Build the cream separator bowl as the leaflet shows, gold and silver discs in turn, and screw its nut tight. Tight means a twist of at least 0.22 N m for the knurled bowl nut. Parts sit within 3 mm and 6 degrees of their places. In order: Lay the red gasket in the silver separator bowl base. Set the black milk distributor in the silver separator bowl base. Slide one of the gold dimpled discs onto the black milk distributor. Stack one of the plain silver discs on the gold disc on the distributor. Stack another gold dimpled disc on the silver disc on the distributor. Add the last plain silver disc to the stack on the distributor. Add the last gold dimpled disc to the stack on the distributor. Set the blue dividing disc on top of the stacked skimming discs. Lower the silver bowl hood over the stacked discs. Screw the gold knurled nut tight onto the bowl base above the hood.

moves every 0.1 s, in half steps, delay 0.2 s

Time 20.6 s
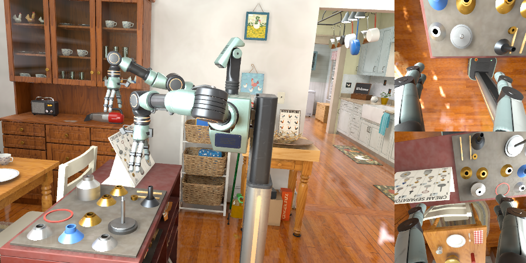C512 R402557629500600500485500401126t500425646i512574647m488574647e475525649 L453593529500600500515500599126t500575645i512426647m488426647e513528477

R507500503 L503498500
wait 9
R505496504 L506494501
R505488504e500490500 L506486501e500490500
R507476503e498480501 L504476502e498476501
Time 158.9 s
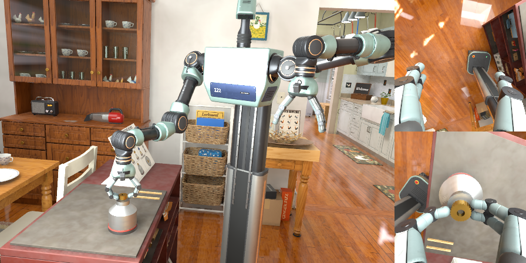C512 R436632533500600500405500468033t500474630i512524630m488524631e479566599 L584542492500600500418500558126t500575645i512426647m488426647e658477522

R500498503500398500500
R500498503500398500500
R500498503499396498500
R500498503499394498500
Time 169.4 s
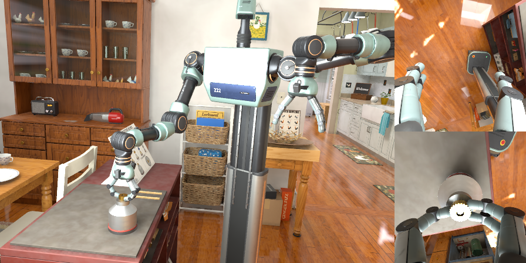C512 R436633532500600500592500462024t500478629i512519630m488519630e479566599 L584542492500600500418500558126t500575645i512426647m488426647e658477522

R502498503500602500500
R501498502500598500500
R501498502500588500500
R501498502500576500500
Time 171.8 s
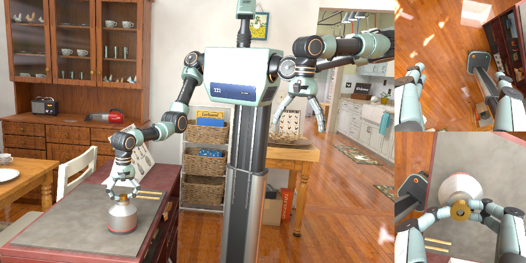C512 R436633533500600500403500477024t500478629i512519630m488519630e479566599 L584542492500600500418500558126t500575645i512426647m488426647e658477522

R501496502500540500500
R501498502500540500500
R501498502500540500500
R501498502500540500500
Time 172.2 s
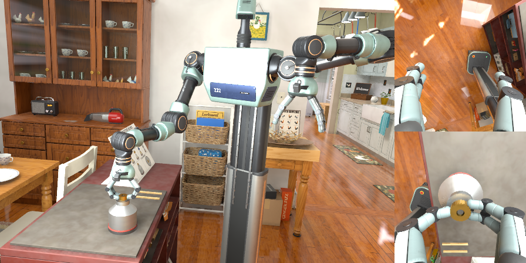C512 R436633533500600500400500507024t500478629i512519630m488519631e479566599 L584542492500600500418500557126t500575645i512426647m488426647e658477522

R500498503500532500500
R500498503500520500500
R500498503500500500500
hold
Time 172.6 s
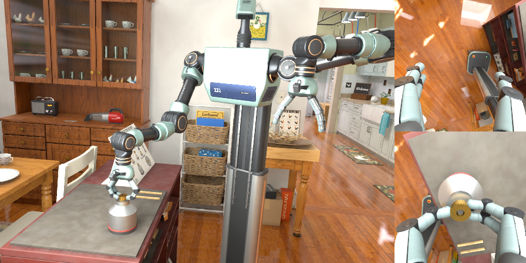C512 R436633533500600500404500529024t500478629i512519630m488519631e479566599 L584542492500600500418500558126t500575645i512426647m488426647e658477522

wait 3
Rt500514493i500489496m500488494
Rt500507497i500495498m500494497
R501496502t500499500i500499500m500499500
Rt500498500i500501500m500501500
Rt500497500i500502500m500502500
Rt500497500i500504500m500504500
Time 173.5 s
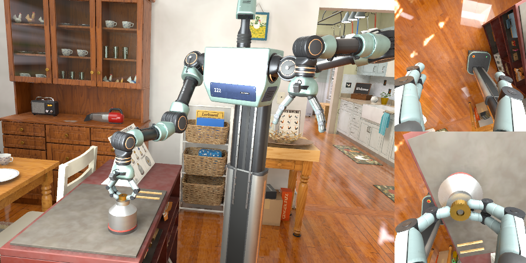C512 R436633533500600500404500529026t500477630i512520631m488520631e479566599 L584542492500600500418500557126t500575645i512426647m488426647e658477522

Rt500492500i500509499m500510499
Rt500493501i500511500m500511499
Ri500507500m500507500
Rt500499500
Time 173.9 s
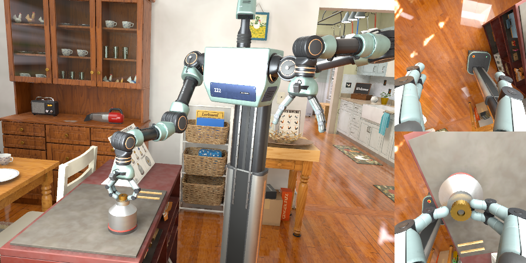C512 R436633532500600500404500529035t500472630i512524631m488525631e479566599 L584542492500600500418500557126t500575645i512426647m488426647e658477522

hold
R498496504
R498494504
R500480503m500499500
R500460503
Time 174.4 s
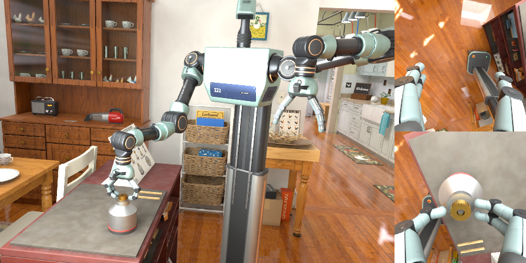C512 R436633532500600500404500529046t500468630i512531630m488532631e479566599 L584542492500600500418500558126t500575645i512426647m488426647e658477522

R500440503
R501430504
R500434503
R500450503
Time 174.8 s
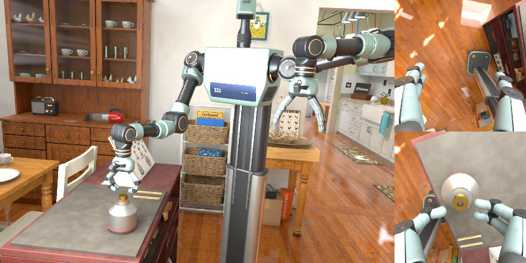C512 R436625533500600500404500529046t500468630i512531630m488531631e479566599 L584542492500600500418500557126t500575645i512426647m488426647e658477522

R500472503
R500490503
hold
R500498503
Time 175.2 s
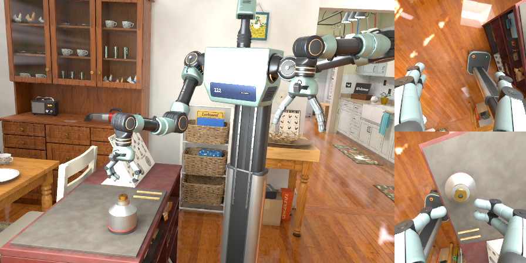C512 R436615533500600500404500529046t500468630i512531630m488531631e480566599 L584542492500600500418500558126t500575645i512426647m488426647e658477522

hold
hold
hold
hold
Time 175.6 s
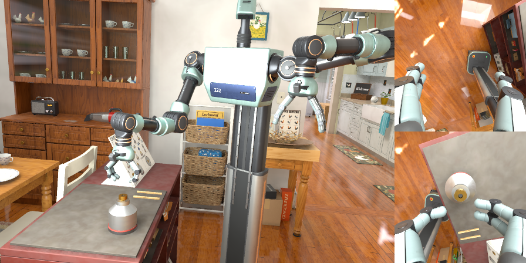C512 R436614533500600500404500529046t500468630i512531630m488531631e479566599 L584542492500600500418500557126t500575645i512426647m488426647e658477522

hold
hold
hold
hold
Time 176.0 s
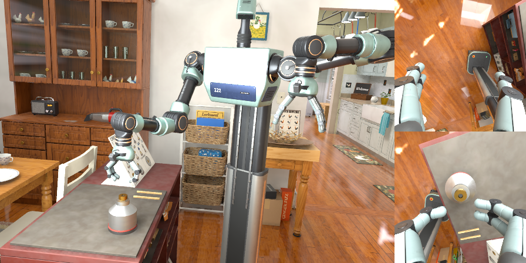C512 R436614533500600500404500529046t500468630i512531630m488531631e479566599 L584542492500600500418500558126t500575645i512426647m488426647e658477522

done
